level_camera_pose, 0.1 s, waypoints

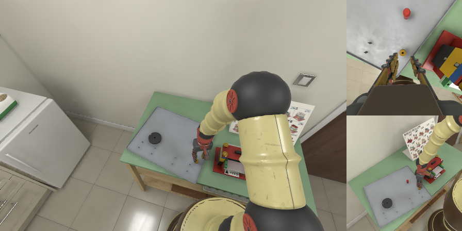R 152 885 386, 0 100 -1, 99 0 16, 38. Base. Camera 974, 0 79 62, 100 0 0
R538721347500600499599500516038 B500500500

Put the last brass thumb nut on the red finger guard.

R536727347500600500596500528038
